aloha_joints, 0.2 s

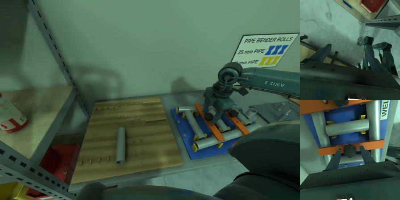R joints 49 95 -55 120 -90 83 126, 326 -426 89, 1 0 -100, -98 18 -1, 59. L joints 107 117 -85 139 -80 109 -152, 201 421 175, 0 0 -100, 8 -100 0, 110. Torso joints 362. Base. Head -24 40. Camera 107 -35 480, 70 -31 -64, -41 -91 0
[1.866, 2.036, -1.488, 2.423, -1.396, 1.899, -2.651, 1.00, 0.853, 1.660, -0.962, 2.098, -1.579, 1.444, 2.206, 0.54, 0.362, 0.000, 0.000, 0.000, -0.417, 0.698]

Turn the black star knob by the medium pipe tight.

[1.866, 2.037, -1.488, 2.423, -1.397, 1.899, -2.651, 1.00, 0.906, 1.677, -0.885, 2.110, -1.507, 1.553, 2.204, 0.90, 0.362, 0.000, 0.000, 0.000, -0.416, 0.698]
